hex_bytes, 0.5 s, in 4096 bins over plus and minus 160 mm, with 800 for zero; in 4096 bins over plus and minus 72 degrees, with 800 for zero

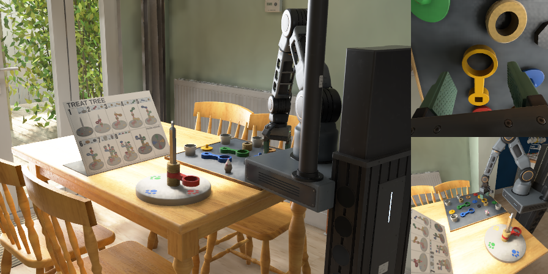R 284 521 1767, -1 100 -1, -91 0 41, 72. Base. Camera 592, 0 25 97, 100 0 0

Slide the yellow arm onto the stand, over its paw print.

7F47FA8918008008003AB800800800
